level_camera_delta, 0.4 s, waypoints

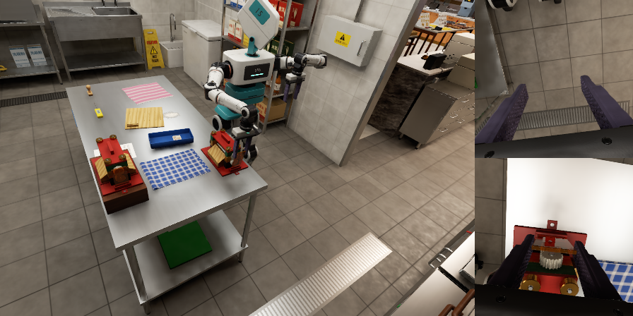R 103 860 1084, -5 100 -1, -84 -5 -53, 59. L 422 739 1557, 0 100 0, 83 0 55, 80. Base. Camera 1005, 6 63 77, 99 -10 0

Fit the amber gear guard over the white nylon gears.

R497506503500500500496
